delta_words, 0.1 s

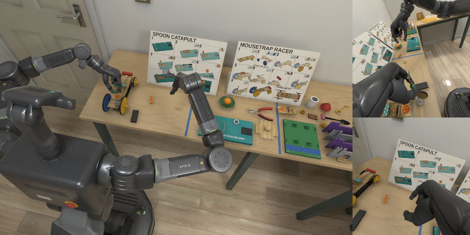R 2 815 711, -40 91 8, 21 0 98, 19, tips 15 23 124, 15 71 126, 6 43 74, -10 41 66, -22 40 59. L -278 837 713, 7 93 -37, -100 4 -8, 2, tips 16 -36 123, 16 -60 124, 7 -45 62, -10 -43 56, -22 -42 51. Base. Camera 1023, 2 83 56, 100 -2 0

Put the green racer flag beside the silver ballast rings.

R right 0 tipaway 0 close 1t500500500i500500500m500500499r500500500l500500499 L right 0 tipaway 0 close 2t501491497i502509497m500501501r500501500l501501500 B500508500
